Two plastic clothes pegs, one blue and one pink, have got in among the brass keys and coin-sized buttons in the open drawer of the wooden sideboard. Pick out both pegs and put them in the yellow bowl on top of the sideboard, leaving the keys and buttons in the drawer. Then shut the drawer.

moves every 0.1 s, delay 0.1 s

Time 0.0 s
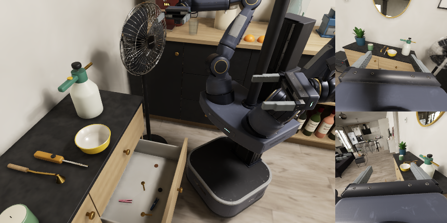C539 R502572491463507407407507537110e601561534 L561582370401507508508495600110e660562429

hold
R500502500 L500502500
R500508500e500508500 L500508500e500508500
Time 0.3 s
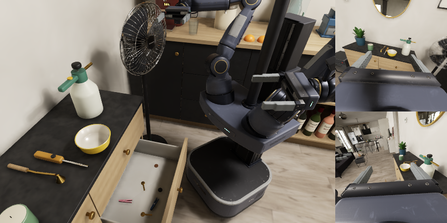C539 R502572491463507407407507537110e601561534 L561582370401507508508495600110e660562429

R500516500e500517500 L500516500e500517500
R500523499e500522500 L499523500e500522499
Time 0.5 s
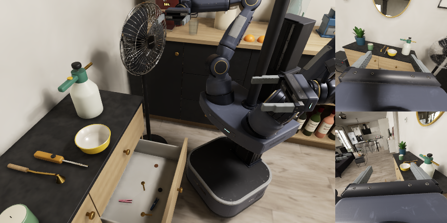C539 R502574492463507407407507537110e601562534 L561584370401507508508495600110e660563429

R500526499e499522500 L499526500e500521498
R499526500e499522500 L500527500e499521499
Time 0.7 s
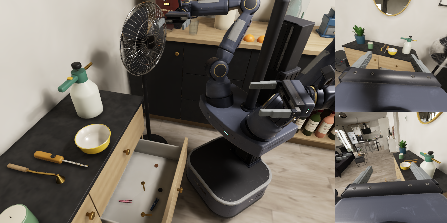C539 R502579491463507407407507537110e601567534 L561589370401507508508495600110e661567429

R499523500e500522500 L500523500e500522500
R500521500e500522500 L500520499e500522500
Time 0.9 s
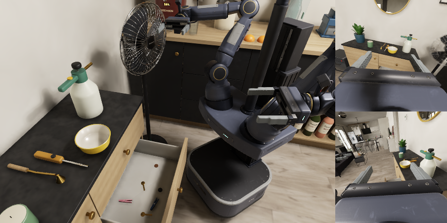C539 R502585491463507407407507537110e600571534 L561595370401507508508495600110e660572429

R500520500e501522500 L500520499e500522500
R500521500e500522500 L500522500e500522500
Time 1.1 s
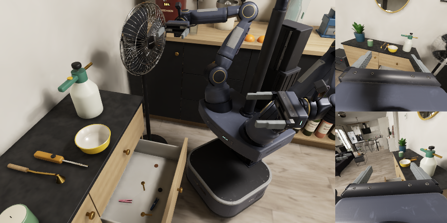C539 R502589491463507407407507537110e600576534 L561599370401507508508495600110e660576429

R500520500e500521500 L500520500e500521500
R500517500e501521500 L500516500e500521501
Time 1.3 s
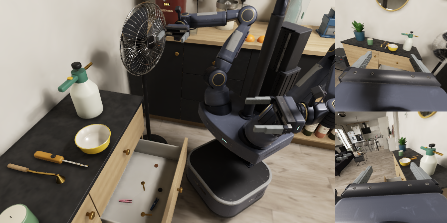C539 R502594491463507407407507537110e600580534 L561603370401507508508495600110e660581429

Re501515499 L500508500e500515502
hold
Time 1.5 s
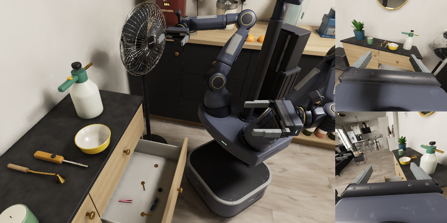C539 R502597491463507407407507537110e601584534 L561606370401507508508495600110e660585429

R500500500
hold
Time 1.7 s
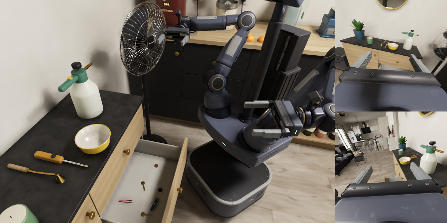C539 R502597491463507407407507537110e601586534 L561606370401507508508495600110e660587429

hold
R498504497502501498460
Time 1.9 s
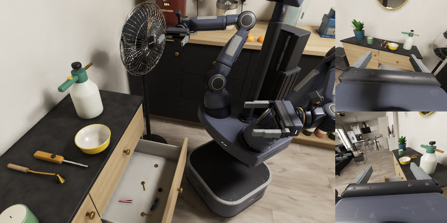C539 R502597491463507407407507537110e601586534 L561606370401507508508495600110e660587429

R497509494505501497460
R495516490509501495460
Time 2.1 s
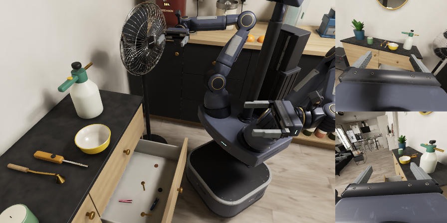C539 R502597491463508407408507538110e601586534 L561606370401507508508495600110e660587429

R494523486512501493500
R492530481515501491460
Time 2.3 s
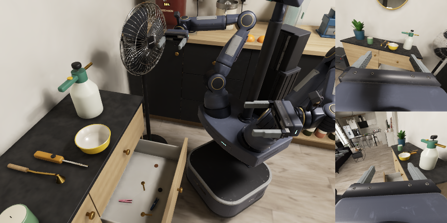C539 R501602488463517409408508539087e600585533 L561606370401507508508495600110e660587429

R491535477517499491460
R490540474518498491466
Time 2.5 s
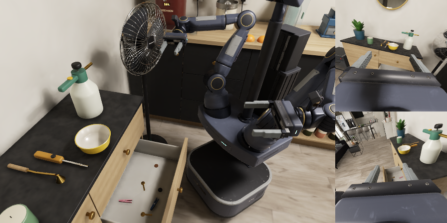C539 R499608484464529411409510540058e599584531 L561606370401507508508495600110e660587429

R489544471518497492500
R488545470516496494500
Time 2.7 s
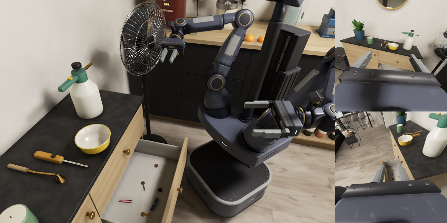C539 R497617479468543415409510540032e595582530 L561607370401507508508495600110e660587429

R487547468515496496500
R486547468513497497500
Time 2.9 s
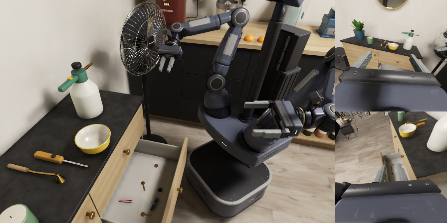C539 R495624474471551419408510538032e588580530 L561607370401507508508495600110e660587429

R486547467511497498500
R486547467509498499500
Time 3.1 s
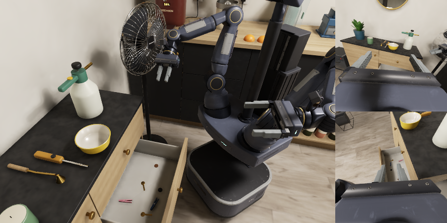C539 R492636465475561425407508537032e580578530 L561607370401507508508495600110e660587429

R486546467507499500500
R485545468506501501500
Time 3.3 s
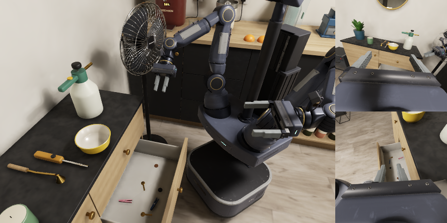C539 R489643460477565427407507536032e570577531 L561607370401507508508495600110e660587429

R485546467505502501500
R485545468504503501500
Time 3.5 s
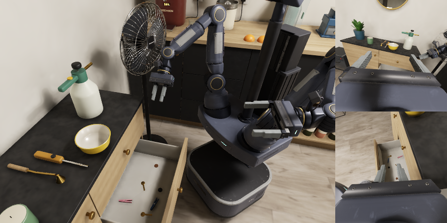C539 R486653453477568430407505536032e559577531 L561607370401507508508495600110e660587429

R484544468503504501500
R484544468503505502500 L500500500
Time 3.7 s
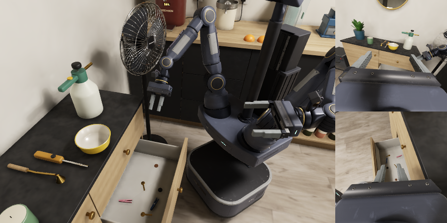C539 R482665445475570433408503538032e547579530 L561607370401507508508495600110e660587429

R484545467502506502500
R484544468502508502500
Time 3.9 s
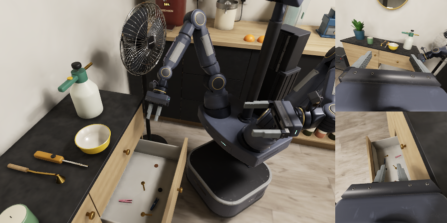C539 R479674438472571436409501541032e534582526 L561607370401507508508495600110e660587429

R483546468502509502500
R483546468501510502500
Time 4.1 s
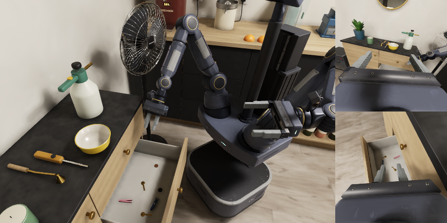C539 R477681433469571437411500545032e524585519 L561607370401507508508495600110e660587429

R483545471501512502500
R482547470501513502500
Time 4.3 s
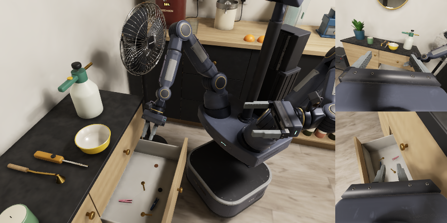C539 R472692425463572441415499552032e515589509 L561607370401507508508495600110e660587429

R483547470501514502500e475532441
R482547471501515502500
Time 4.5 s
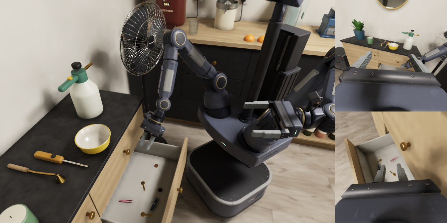C539 R469702418457572445419497559032e508595498 L561607369401507508508495600110e660587429

R483546472501516502500
R482546474500517501500
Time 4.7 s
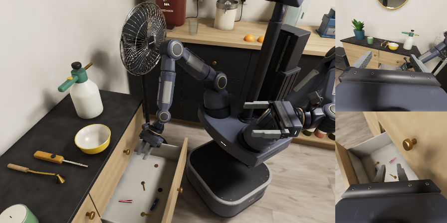C539 R465712412451572450426496567032e504602485 L561607369401507508508495600110e660587429

R482547474500518501500
R481547476500519501500
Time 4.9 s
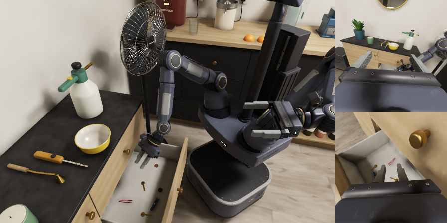C539 R462722406445571456435496576032e502611474 L561607369401507508508495600110e660587429

R481548477500520501500
R480547480500520500500e508552455
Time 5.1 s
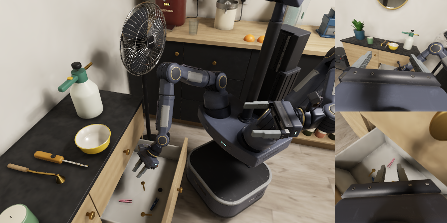C539 R458732401440571464446496584032e502620464 L561607369401507508508495600110e660587429

R479549480499520500500e509557461
R479546483498519500500e507559471
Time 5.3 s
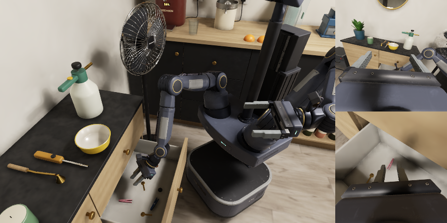C539 R454742397435571473458496591032e503631455 L561607369401507508508495600110e660587429

R480543487498518500500
R483536491498515500500
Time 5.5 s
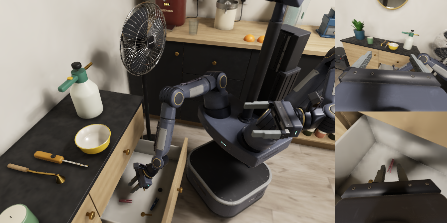C539 R450752393432571481471497596032e504643448 L561607369401507508508495600110e660587429

R486530495498512500500
R489520498498508501500
